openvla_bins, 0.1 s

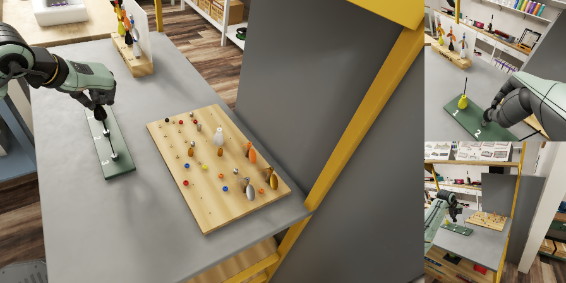R -297 -100 681, -20 50 84, 77 -45 45, 0, tips 20 44 148, 21 71 150, 9 54 76, -13 51 67. Base. Camera 570, 6 -70 -72

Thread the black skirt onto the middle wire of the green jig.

127 135 135 128 128 128 0 128 127 128 128 130 129 128 128 128 128 128 128 128 128 128
